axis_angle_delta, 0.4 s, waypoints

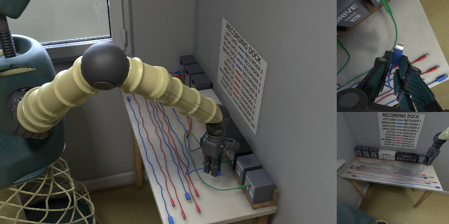R 631 -499 885, 0 0 -100, -84 -54 0, 15. Base. Camera 76 -1419 1904, 31 75 -59, 92 -38 0

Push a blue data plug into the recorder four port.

position: 3.7 7.1 0.0; rotation: 0.01 0.00 1.00 28.7; gripper: 0.0
base: 0.0 0.0 0.0
